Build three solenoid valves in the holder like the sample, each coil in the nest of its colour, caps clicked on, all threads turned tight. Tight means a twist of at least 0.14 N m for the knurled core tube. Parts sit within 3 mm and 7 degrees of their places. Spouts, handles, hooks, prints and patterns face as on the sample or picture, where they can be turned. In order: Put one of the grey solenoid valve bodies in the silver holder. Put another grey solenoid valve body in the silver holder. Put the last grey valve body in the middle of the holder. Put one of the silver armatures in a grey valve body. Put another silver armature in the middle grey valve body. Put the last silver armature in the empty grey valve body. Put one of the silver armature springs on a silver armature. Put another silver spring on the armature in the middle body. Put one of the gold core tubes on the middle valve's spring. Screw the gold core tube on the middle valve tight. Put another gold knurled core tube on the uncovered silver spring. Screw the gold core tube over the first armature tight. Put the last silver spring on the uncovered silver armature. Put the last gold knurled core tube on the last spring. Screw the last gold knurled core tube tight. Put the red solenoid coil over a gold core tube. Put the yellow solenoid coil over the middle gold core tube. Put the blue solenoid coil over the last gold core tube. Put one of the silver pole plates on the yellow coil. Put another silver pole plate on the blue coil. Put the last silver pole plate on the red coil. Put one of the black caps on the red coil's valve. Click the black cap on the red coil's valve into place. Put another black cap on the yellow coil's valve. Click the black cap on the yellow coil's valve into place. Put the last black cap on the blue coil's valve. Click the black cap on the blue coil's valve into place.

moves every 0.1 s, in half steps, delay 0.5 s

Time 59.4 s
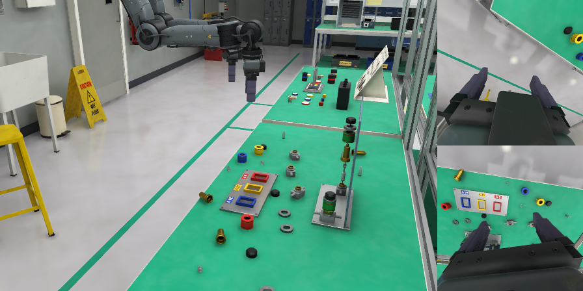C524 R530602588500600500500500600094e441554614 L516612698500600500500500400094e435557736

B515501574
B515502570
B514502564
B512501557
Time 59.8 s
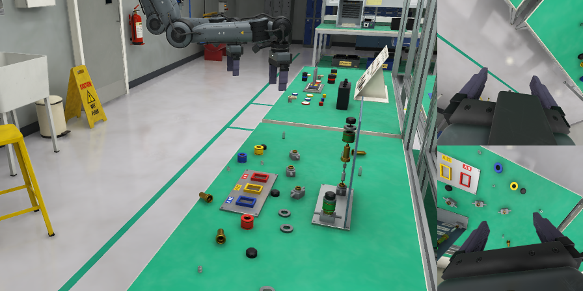C524 R558602624500600500476500597094e465554627 L517612727500600500524500403094e429557744

B510500550
B509500543
B508501535
B506501526
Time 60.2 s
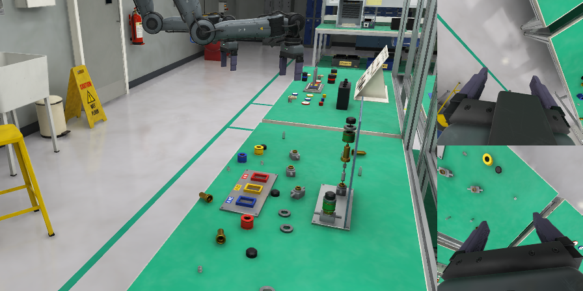C524 R575602662500600500455500589094e484554645 L512612753500600500545500411094e422557750

B503501516
B501501507
hold
hold
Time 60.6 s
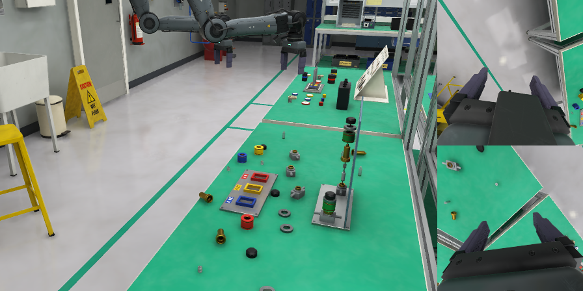C524 R581602688500600500442500581094e494554659 L506612769500600500558500418094e417557753

hold
hold
hold
hold
